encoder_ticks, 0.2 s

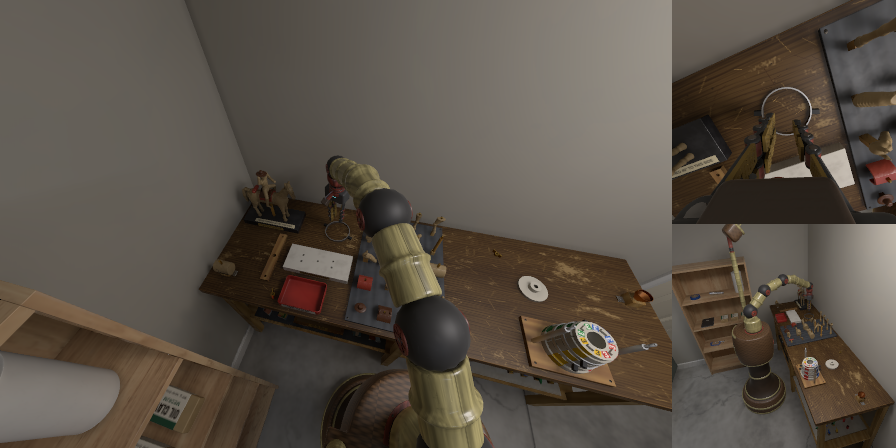R joints -30 53 18 50 0 60 47, 711 395 931, -1 0 -100, -30 -96 0, 28. Torso joints 282. Base. Head 16 52. Camera 53 218 1766, 59 16 -79, 27 -96 0
1707,2647,2248,2616,2051,2729,2583,28,282,0,0,2048,2225,2641

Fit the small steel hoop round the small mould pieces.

1694,2681,2227,2578,2048,2750,2297,28,282,0,0,2048,2225,2641
